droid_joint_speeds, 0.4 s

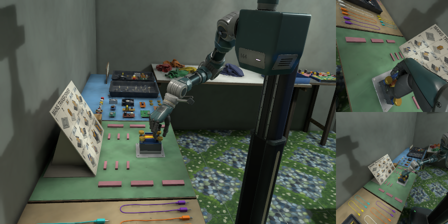R joints -28 43 -9 123 23 -47 15, 342 -214 91, 0 1 -100, 96 28 0, 21, tips 15 21 125, 15 73 126, 7 43 74, -10 40 66, -22 39 59. Torso joints 871. Base. Camera 897 803 644, -47 -81 -35, -88 48 7

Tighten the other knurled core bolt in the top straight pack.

[0.37, 0.66, -0.37, -0.17, 0.92, 0.38, -0.72, 0.78, 0.000, 0.000, 0.000, 0.000, 0.000, 0.000, 0.000, 0.000, 0.000, 0.000, 0.000, 0.000, 0.000, 0.000, 0.000, 0.000, 0.000, 0.000, 0.000]
